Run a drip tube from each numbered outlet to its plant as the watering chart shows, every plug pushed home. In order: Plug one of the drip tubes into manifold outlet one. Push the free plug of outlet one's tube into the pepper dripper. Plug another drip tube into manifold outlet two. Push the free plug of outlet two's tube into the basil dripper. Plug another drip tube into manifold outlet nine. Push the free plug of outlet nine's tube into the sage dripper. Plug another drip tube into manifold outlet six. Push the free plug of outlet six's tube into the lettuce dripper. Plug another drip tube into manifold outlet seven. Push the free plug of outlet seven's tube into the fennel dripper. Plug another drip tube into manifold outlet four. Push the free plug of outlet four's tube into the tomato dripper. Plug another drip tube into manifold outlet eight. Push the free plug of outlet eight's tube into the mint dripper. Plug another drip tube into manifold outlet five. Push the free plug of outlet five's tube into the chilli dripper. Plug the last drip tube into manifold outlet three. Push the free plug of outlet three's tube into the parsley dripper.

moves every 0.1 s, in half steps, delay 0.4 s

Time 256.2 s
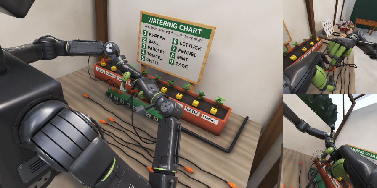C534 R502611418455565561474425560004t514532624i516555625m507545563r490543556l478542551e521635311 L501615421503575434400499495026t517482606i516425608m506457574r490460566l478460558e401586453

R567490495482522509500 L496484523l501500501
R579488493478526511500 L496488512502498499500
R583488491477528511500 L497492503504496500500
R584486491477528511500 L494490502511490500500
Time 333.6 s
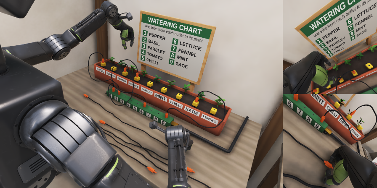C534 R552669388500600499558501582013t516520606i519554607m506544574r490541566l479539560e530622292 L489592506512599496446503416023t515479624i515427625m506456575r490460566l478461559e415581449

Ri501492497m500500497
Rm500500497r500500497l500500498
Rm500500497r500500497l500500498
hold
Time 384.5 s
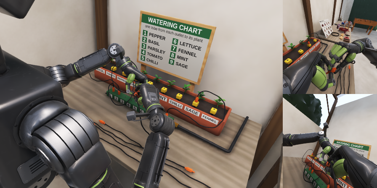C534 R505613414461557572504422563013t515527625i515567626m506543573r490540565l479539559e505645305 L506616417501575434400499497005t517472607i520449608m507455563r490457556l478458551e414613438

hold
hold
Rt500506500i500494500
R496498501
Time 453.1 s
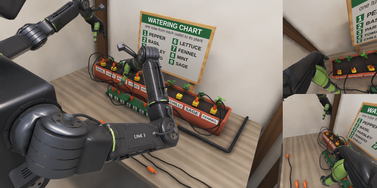C534 R487611441457590500494497600065t516493624i515602624m506543574r490540566l479539560e525607354 L447593528515599492472496404070t515512623i515397624m506456574r490459566l479461560e390573452

hold
hold
R512496487509498501500t500510502i500490502 L502500471501502502500t500490501i500506501e478510500
R523492476520496501500t500518502i500481502 L503504441501506502500t500484500i500512501
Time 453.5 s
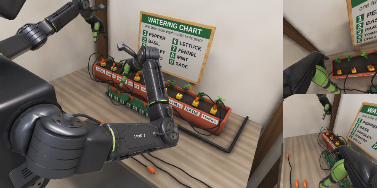C534 R487611441457590500494497600071t515488623i515606623m506543574r490540566l479539560e525607354 L447593528515599492472496404070t515512623i515397624m506456574r490459566l479461560e390573452

R532490466528496500500 L501508414503508501500t500485499i500512501
R539488461534494500500t500512500i500487500 L502510396503508503500t500489494
R542488460537492501500t499511500i499488500 L504512389501510504500t500489487i500507491
R544490459537492501500t499513500i499488500 L506512388501510504500t501489485i500509486
R544492459537494501500t500512500i500489500 L504512389501510504500t501490488i501510483
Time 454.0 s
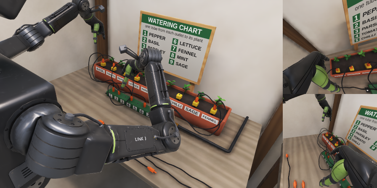C534 R490610439457590508492487599053t515500625i515592626m506543574r490540566l479539560e528611346 L447594520513599492469497405053t515500624i515406627m506456574r490459566l479461560e380579453

R544492459539494500500t500508500i500495500 L504514389499510503500i501508489e470514495
R542490460539492500500t501500499i501496499 L505516391499510503500t500495497i500502498
R542490460537492501500t501505499i501491499m500500498r500501498l500500498 L504522393501510504500t500499499i501502498
R540492465535492501500t500501500i500498500m500501500r500501500l500499500 L503536398501510504500i500501499
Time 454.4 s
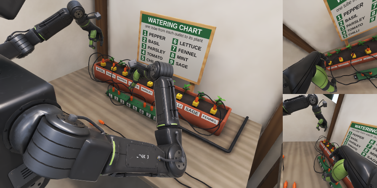C534 R500608431456585530487461591031t515514625i515577626m506543574r490540566l479539560e530619331 L448596496510599495463499407033t516486610i515419616m506456574r490459566l479461560e371586451

R535496469530494501500t500507499i500495499m500500499r500500499l500500499 L503550402500508504500t500501500
R522496479522496500500t499500500i499504500m500500502r500500501l500500501 L503558409501508504500
R512496487513498499500 L504562411501510504500
R504496494r500500501 L504564411501510504500
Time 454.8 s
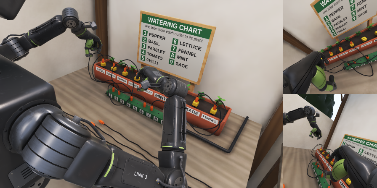C534 R509605424454573550482437575021t516520624i516569625m506543573r490540565l479539559e527626318 L449601473508600496456500410025t516481606i516424609m506456574r490459566l479461560e366590450

R501498497i500502501 L502564411501510504500
L502564411501510504500
L504564411501510504500
L503564413501510504500
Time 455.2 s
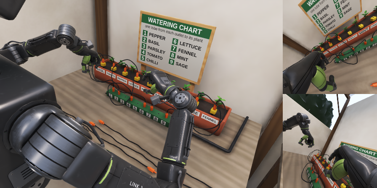C534 R513604420452565559481426565021t515522624i515571625m507543574r490541566l479539559e525629316 L450615453505600498450500413026t516481606i516424608m506456574r490459566l479461560e366597448

L501564416503510503500e528544483
L501568426503508501500e522540481
L501570442501506502500
L499572464
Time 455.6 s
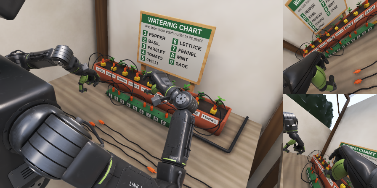C534 R514604420452565559481427565022t515521624i515573626m507543575r490540566l479539560e525629316 L450629434502600499444500417026t516481606i516424608m506456574r490459566l479461560e371607445

L500572483
L498556494
L497536499
R497498499 L497516499
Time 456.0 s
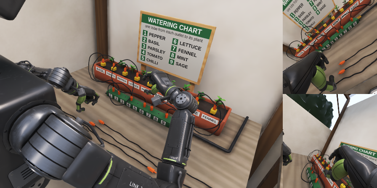C534 R514604420452565559481427565022t515521624i515573626m507543575r490540566l479539560e525629316 L451645420500600500440500420026t516481606i516424608m506456574r490459566l479461560e373616441

hold
hold
hold
hold
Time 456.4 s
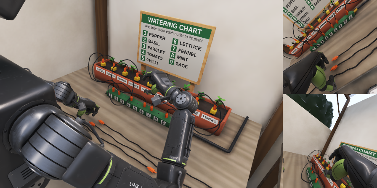C534 R514604420452565559481427565022t515521624i515573626m507543575r490540566l479539560e525629316 L451656419500600500440500420026t516481606i516424608m506456574r490459566l479461560e371619438

L498500501
R496498500
R494498500 L498500501
L498498501
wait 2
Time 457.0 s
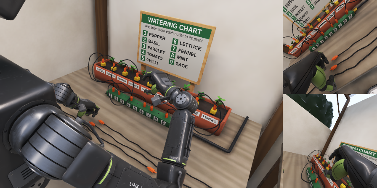C534 R513604420452565559481427565022t515521624i515573626m507543575r490540566l479539560e525629316 L451656419500600500440500420026t516481606i516424608m506456574r490459566l479461560e371619438

L500508506t501496500i501505500
L503520514
L504530516i501505500e494498500
L505534517502498499500t500498500i500505500
L503530514i500505500
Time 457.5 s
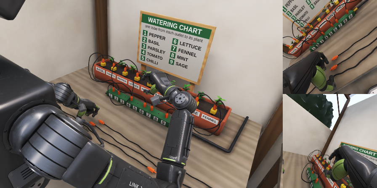C534 R513604420452565559481427565022t515521624i515573626m507543575r490540566l479539560e525629316 L451656419500600500440500420026t516481606i516425608m506456574r490459566l479461560e370619438

L500528504500498500500t500499500i501505500
L499520503t500497500i500505500
L500514500499498498500t501496500i501505500
Lt500496500i500505500
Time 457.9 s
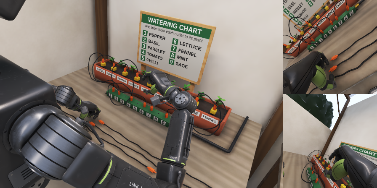C534 R513604420452565559481427565022t515521624i515573626m507543575r490540566l479539560e525629316 L452663423500600501440500420018t517477606i517431608m506456574r490459566l479461560e369620437

L497502499i501505500
Lt501501500i501505500
Li501505500
Li500505500
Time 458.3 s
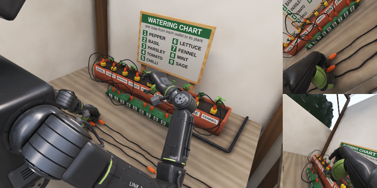C534 R513604420452565559481427565022t515521624i515573626m507543575r490540566l479539560e525629316 L452667424500600500441500419013t516475606i518437608m506456574r490459566l479461560e368621436

Li500505500
Lt500501501i500505500
Li501505499
Li501505499
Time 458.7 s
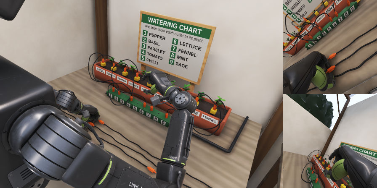C534 R513605420452565559481427565022t515521624i515573626m507543575r490540566l479539560e525629316 L452667424500600500441500419010t517475605i519443608m506456574r490459566l479461560e368621436

Lt500498500i500502498
Lt501494499i501504497m500500498r500500498l500500498
Lt501491498i501507495m500500497r500500497
L498502501l501500497
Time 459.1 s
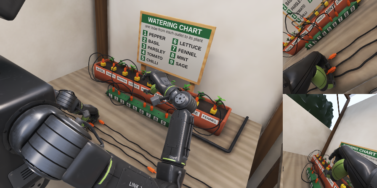C534 R513604420452565559481427565022t515521624i515573626m507543575r490540566l479539560e525629316 L452667424500600500441500419008t517475606i519448608m507456574r490459566l479461560e368621436

Lt501493498i501508496m500500497r500500497l501500497
Lt501494497i502510495m500500497r500500497
Lt501494497m500500497l500500498
Li500512493m500500497r500500497l500500498
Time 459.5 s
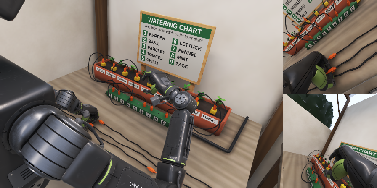C534 R513604420452565559481427565022t515521624i515573626m507543575r490540566l479539560e525629316 L452667423500600500441500419004t517471606i519448608m507456572r490459564l479461558e368621436

hold
Lt501496497i502512493m500500497r500499497l500499498
Lt501499498i501509495
L499504503m500500499r500498500
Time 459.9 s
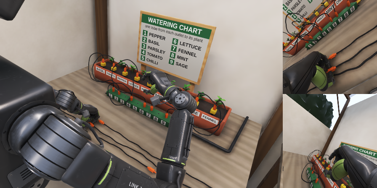C534 R513604420452565559481427565022t515521624i515573626m507543575r490540566l479539560e525629316 L452667423501600500441501419002t517469606i519446609m507456568r490460561l479461555e368621436

R500498500 L499498503m500500501r500499501l500500501
L498488501
L503472501497506499500t501496498i502510495m500500502
L506454500492512495500
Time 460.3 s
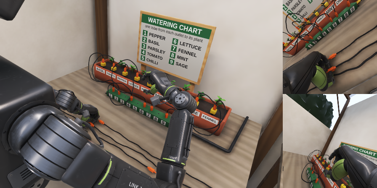C534 R513604420452565559481427565022t515521624i515573626m507543575r490540566l479539560e525629316 L452667423501600500441501419003t517469606i519446609m507456565r490459558l479460553e368621436

L513438501484518491500t500495497i502510494m500499500l500499499
L519428504481524490500e485452527
L525426503479526489500t500494496i502511493m500499498r499500498e487450527
L529428504476526488500t500494495i502512492m500500497r499499498l500499499e491456521
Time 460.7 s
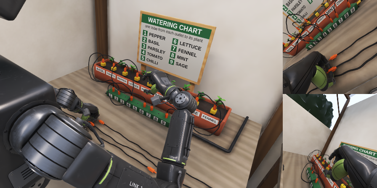C534 R513604420452565559481427565022t515521624i515573626m507543575r490540566l479539560e525629316 L453663424501600498439499421003t518470607i519447609m507456567r490458559l478460554e367618438

L540434504475528486500e503464518
L549440505477528485500
L557444503478528487500
L560446505478528487500
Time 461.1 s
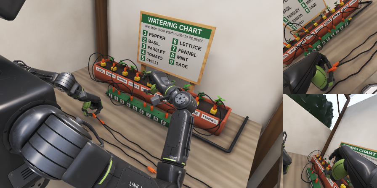C534 R513604420452565559481427565022t515521624i515573626m507543575r490540566l479539560e525629316 L458648424507598483426494433002t518469608i519447610m507455566r490458558l478459553e365609443

L562448504475528486500
R495498498 L562448504475528486500
R486500497 L562448504478528487500t499494495m500499499r500500498l500500499
R474502495 L559450503478526487500
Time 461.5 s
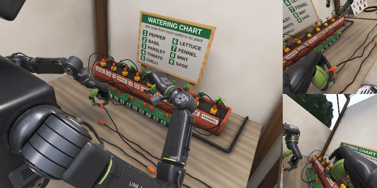C534 R513604420452565559481427565022t515521624i515573626m507543575r490540566l479539560e525629316 L469635425510593465413492452002t519469608i519447610m507456563r490457557l478458552e371604446

R459504494 L556452502478526487500
R446506493 L552456501480524488500
R448508494 L537468501486516491500
R460506496 L522480500492508495500
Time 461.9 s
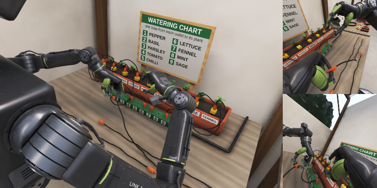C534 R511605420452565559481427565022t515521624i515573626m507543575r490540566l479539560e524630315 L483624425509584447404494473002t519468608i519447610m507455563r490457556l478458551e384603447

R474502499 L508490499497504497500
R485500499 L500496500
R493500498
hold
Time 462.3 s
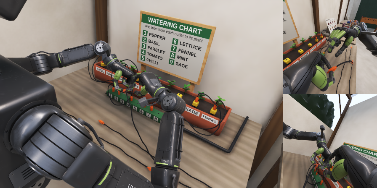C534 R502607419452565559481427565022t515521624i515573626m507543575r490540566l479539560e521633313 L493616425506576435401498489003t519468608i519447610m507455563r490457556l478458551e396602446

hold
R489508500502502506500t500505501i500494500
R484518502504506511500
R480522504507508517500t500505500i500494500
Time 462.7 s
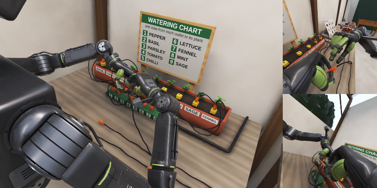C534 R499607419452565559481427565022t515521624i515573626m507543575r490540566l479539560e521633313 L494615425506575434400499490003t519468608i519447610m507455563r490457556l478458551e396602446

R481520505507510519500i500497499
R487518505507510517500t501506498i501493498m500500499r500500499l500500499
R493512505507508512500t500502500i500498500r500499500l501500500
R497504503t500504499i500496499r500500499
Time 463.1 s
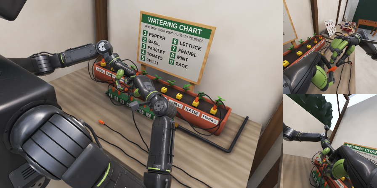C534 R496610420449559563489424563015t515526625i515568626m507543575r490540566l479539560e516638311 L494615425506575434401499490003t519468608i519447610m507455563r490457556l478458551e396602446

R498500501501500502500t500507498i500493498m500500497r500500497l500500498
Rt500498500i500501500m500500501r500500501l500500501
Rt500502500i500498500m499500500r500500501l500500499
Rt501505499i501494499m500500498r500501499l500500498
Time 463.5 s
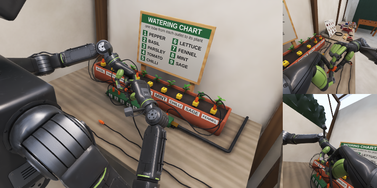C534 R494613421448552568500420560009t515529624i516564625m507543574r490540566l479539559e509642310 L494615425506575434401499490003t519468608i519447610m507455563r490457556l478458551e396602446

Rt501511497i502489497r500500497l501500497
Rt499496501i499505501m500500502r500500501l500500501
Rt499494502i498507502m500500502r500500502l500500502
Rt499497501i499503501m500500503l500500503
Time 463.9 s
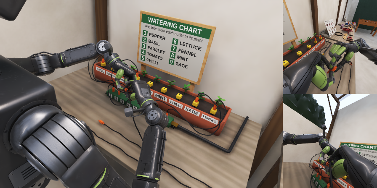C534 R495613421447552568500420560004t515533623i516560624m506543573r490540565l479539558e509642310 L494615425506575434401499490002t519468608i519447610m507455563r490457556l478458551e396602446

Rt501508498i501491498m500500499r500500499l500500499
Rt502518495i503481494m500500497r500500497l501500497
Rt500503501i500496501m500500501r500500501l500500501
Rt500500501i500499500r500500501l500500502
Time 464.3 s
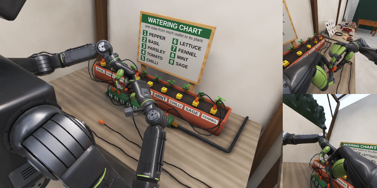C534 R494613421447552568499420560009t515530624i515564626m506543573r490540566l479539559e509642310 L494615425506575434401499490002t519468608i519447610m507455563r490457556l478458551e396602446

Rt500507498i501492497m500501500r499500500l500501500
R498498501t502516494i503484493m500500497r500500497l501500497
Rt502517493i503484493l501500497
Rt502518493i503482493m500500497r500500497l501500498
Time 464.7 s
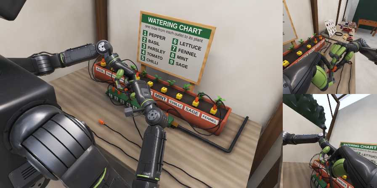C534 R495613421447552568499420560003t515534624i516559626m507543574r490540565l479539559e509642310 L494615426506575434401499490002t519468608i519447610m507455563r490457556l478458551e396602446

Rm500500497r500500497l501500498
Rm500500497l500500498
Rm500500497r500500497l500500498
hold
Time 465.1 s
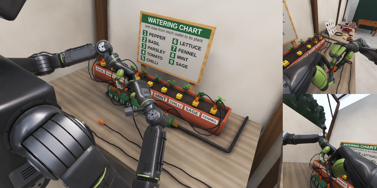C534 R495613422447552568499420561000t516535623i516558624m507543571r490540562l479539556e509642310 L494615425506575434401499490002t519468608i519447610m507455563r490457556l478458551e396602446

Ri503483493m500500497r500501497l500501498
hold
Rm500500497l500501498 Lt499496498i502510494
Lt500498499i501503498
Rm500501498r499501499l500501499 Lt500501500i500499500
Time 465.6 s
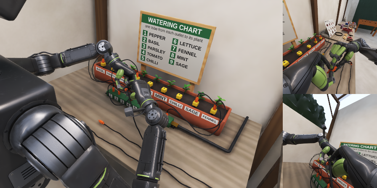C534 R495613422447552568499420560000t516535623i516558625m507544567r490540559l479540553e509642310 L494615425506575434401499490002t519468608i519447610m507455563r490457556l478458551e396602446

Lt500504500i499497500
Lt500506501i499495500
Rr500502499 Lt498515499i497479498m500501505r500501504l501502503
Lt497514500i497479498m500502507r500501503l500501503
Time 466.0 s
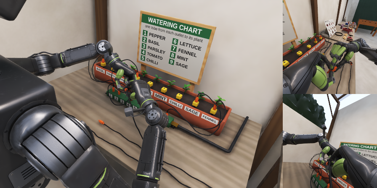C534 R495613421447552568499420561001t516535623i516558625m507544564r490541557l478541551e509642310 L494615426506575434401499490003t519468608i519446610m507455563r490457556l478458551e396602446

Lt498508499i498485498m500501508r500502507l500501504
Lt499500498m500500506r500501504l500501502
Lm499500505l502502504
Lr500500502
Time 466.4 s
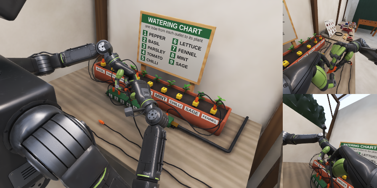C534 R495613422447552568499420561001t516535623i516558625m507545563r490543556l478541551e509642310 L494615425506575434401499490024t517482608i517429609m507456567r490458558l478459553e396602446

L498498501r500500502l501501503
L499500503m500500501r500500502
L497506510r500500502
R499498498 L496508517l500500501
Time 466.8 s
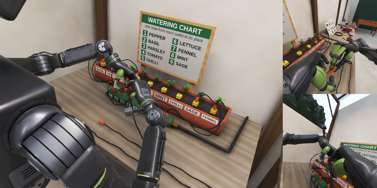C534 R495613422447552568499420560001t516535623i516558625m507545563r490543556l478541551e509642310 L494615425506575434401499490026t516482606i516424608m506456573r490459563l479461557e396602446

R508500499496502500500 L495500530
R519502499487506501500 L494492539r500500501
R533506498479508502500 L496486534
R547508499472510500500 L496484523
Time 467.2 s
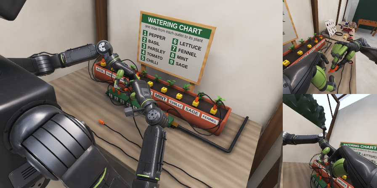C534 R495613422447552568499420560001t516535623i516558625m507545563r490543556l478541551e509642310 L494617428506575434401499490026t516482606i516424608m506456574r490460565l479462559e396603445

R556510500466512500500 L495488510
R560512500464514501500 L491496504503498501500
R560512500464514501500 L478504504506494504500
R557510503464514501500 L466508507508488505500
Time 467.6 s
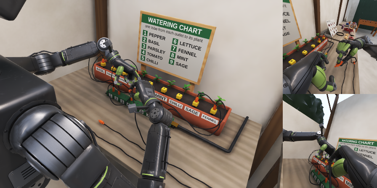C534 R502615421451561562504430571001t516535623i516558625m507545563r490543556l478541551e516637309 L493615435506575434401499490026t516482606i516424608m506456574r490460566l479462559e397601446

R554510513463514499500 L456510509511484506500
R550512523465514499500 L449510511514484508500
R545514534466512500500 L449510513514484508500e443488507
R542514542464512501500 L455510511511486506500
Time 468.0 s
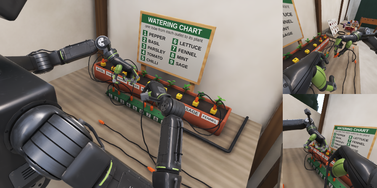C534 R516619421455575548513452587001t516535623i516558625m507545563r490543556l478541551e525629311 L489616437507578437401497485026t516482606i516424608m506456574r490460566l479462559e392600447

R541514544463514499500 L466506507508490505500
R539518545465514499500 L478504504506494504500
R532526537472510500500 L489500500
R523538525480508499500
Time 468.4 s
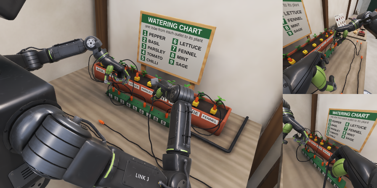C534 R527623428458586530522477595001t516535623i516558625m507545563r490543556l478541551e531620323 L479618440510584446404494473026t516482606i516424608m506456574r490460566l479462559e379599449

R514554514489506498500 L499498496500500500500
R507562506
R502564506
R504558509
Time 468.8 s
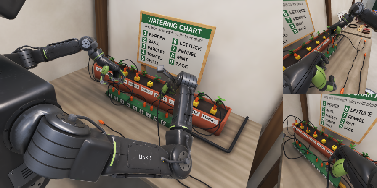C534 R534630435460591514530499595001t516535623i516558625m507545563r490543556l478541551e532613336 L476619440510585449405493470026t516482606i516424608m506456574r490460566l479462559e376598449

R505548513
R505536513
R503522507
R500512504
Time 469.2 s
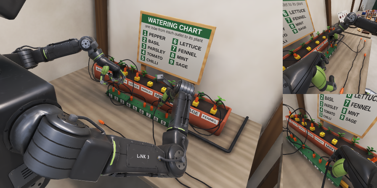C534 R536643437460591512531500595001t516535623i516558625m507545563r490543556l478541551e529617337 L476619440510585449405493470026t516482606i516424608m506456574r490460566l479462559e376598449

hold
hold
hold
hold
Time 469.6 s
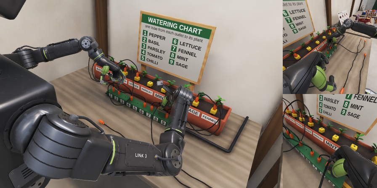C534 R537650440460591513531500595001t516535623i516558625m507545563r490543556l478541551e527618339 L476619440510585449405493470026t516482606i516424608m506456574r490460566l479462559e376598449

hold
R501498497
hold
hold
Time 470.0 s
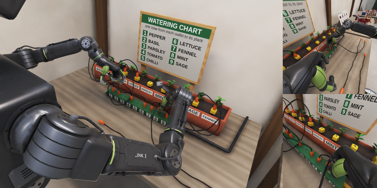C534 R537650440461591513531500595001t516535623i516558625m507545563r490543556l478541551e527618339 L476619440510585449405493470026t516482606i516424608m506456574r490460566l479462559e376598449

R499496498
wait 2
R499498496496500501500
R500500496495500504500
R499506498495500504500
R499508498496500501500
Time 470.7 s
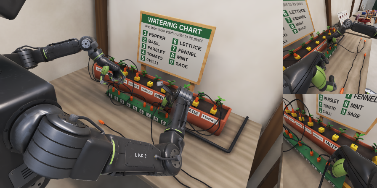C534 R537650440461591513531500595001t516535623i516558625m507545563r490543556l478541551e527618339 L476619440510585449405493470026t516482606i516424608m506456574r490460566l479462559e376598449

R499508498
R499508496
R497508497
hold
